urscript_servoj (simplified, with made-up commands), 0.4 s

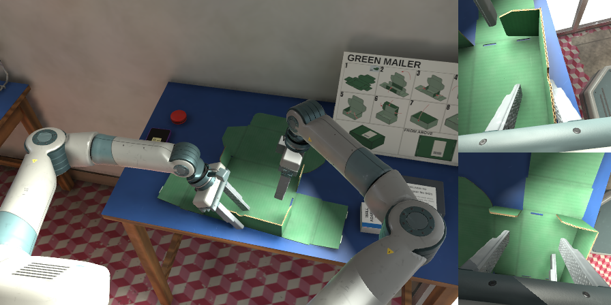R joints 96 35 -93 88 -80 84 -37, 671 -171 103, 1 16 -99, -100 2 0, 96. L joints 84 25 -94 103 88 -53 -12, 576 -72 18, 4 -53 -84, -100 -2 -4, 50. Torso joints 598. Base. Camera -37 -312 1080, 59 25 -76, 32 -94 -6
right: servoj([1.6738, 0.6122, -1.6148, 1.5279, -1.3958, 1.4616, -0.6435])
right: rq_move(64)
left: servoj([1.4685, 0.4277, -1.6389, 1.8037, 1.5306, -0.9259, -0.2104])
left: rq_move(156)
set_torso([0.598])
set_base([0.000, 0.000, 0.0000])

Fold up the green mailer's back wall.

right: servoj([1.6615, 0.4842, -1.6760, 1.2559, -1.4737, 1.5337, -0.7878])
left: servoj([1.4460, 0.4110, -1.6449, 1.7657, 1.5663, -0.9302, -0.2518])
left: rq_move(157)
set_torso([0.597])
